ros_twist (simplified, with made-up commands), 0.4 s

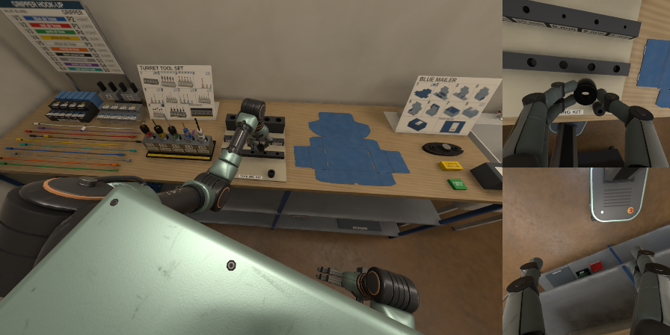R 226 -258 47, 1 0 -100, 1 100 0, 126, tips 0 -75 146, 12 74 147, -12 74 147. L 610 203 127, 17 -10 -98, 36 -92 15, 26, tips 0 22 145, 12 -20 147, -12 -21 146. Base. Head 24 57. Camera 117 29 737, 50 23 -84, 41 -91 0

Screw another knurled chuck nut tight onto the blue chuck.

right_twist: {linear: {x: 0.000, y: 0.001, z: 0.000}, angular: {x: 0.00, y: 0.00, z: 0.00}}
right_gripper: {position: 0.126}
right_thumb: {thumb_x: 0.000, thumb_y: 0.000, thumb_z: 0.000}
right_index: {index_x: 0.000, index_y: 0.000, index_z: 0.000}
right_middle: {middle_x: 0.000, middle_y: 0.000, middle_z: 0.000}
left_twist: {linear: {x: -0.019, y: 0.176, z: 0.145}, angular: {x: -0.14, y: -0.21, z: 0.58}}
left_gripper: {position: 0.011}
left_thumb: {thumb_x: 0.000, thumb_y: 0.000, thumb_z: 0.000}
left_index: {index_x: 0.000, index_y: 0.000, index_z: 0.000}
left_middle: {middle_x: 0.000, middle_y: 0.000, middle_z: 0.000}
cmd_vel: {linear: {x: 0.000, y: 0.000}, angular: {z: 0.000}}
head: {pan: 0.00, tilt: 0.00}
